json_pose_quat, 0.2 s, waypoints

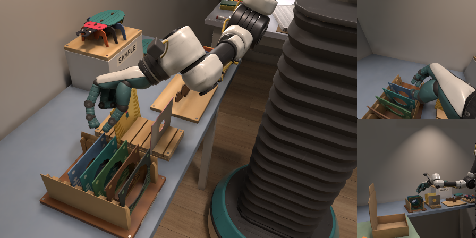R 534 -418 135, 63 -2 -78, 12 -98 12, 11, tips 15 33 124, 24 59 125, 6 59 125, -10 41 59, -21 40 54. Base. Camera 866 -88 540, -68 -32 -65, -46 89 4
{"arm": {"position": [0.534, -0.418, 0.135], "rotation": [0.038, 0.940, 0.080, 0.331], "gripper": 0.011, "thumb": [0.015, 0.033, 0.124], "index": [0.024, 0.059, 0.125], "middle": [0.006, 0.059, 0.125], "ring": [-0.010, 0.041, 0.059], "little": [-0.021, 0.040, 0.054]}, "base": [0.000, 0.000, 0.000]}

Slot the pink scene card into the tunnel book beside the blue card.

{"arm": {"position": [0.525, -0.414, 0.139], "rotation": [-0.005, 0.933, 0.200, 0.299], "gripper": 0.010, "thumb": [0.015, 0.034, 0.124], "index": [0.024, 0.058, 0.125], "ring": [-0.010, 0.041, 0.063], "little": [-0.022, 0.040, 0.056]}, "base": [0.000, -0.001, 0.001]}
